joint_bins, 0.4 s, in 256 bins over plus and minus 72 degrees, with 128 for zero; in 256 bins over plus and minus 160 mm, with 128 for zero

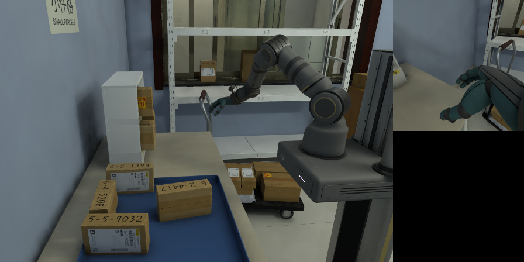R joints 46 47 -34 96 -69 -49 121, 353 -481 139, 70 18 -69, 24 -97 -2, 59, tips 12 4 105, 18 75 105, 4 75 105. Torso joints 575. Base. Camera 578 825 527, -10 -93 -34, -99 11 1

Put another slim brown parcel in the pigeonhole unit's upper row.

111 117 133 157 161 135 97 189 128 128 128 128 128 128 128 128 128 128 128 128 128
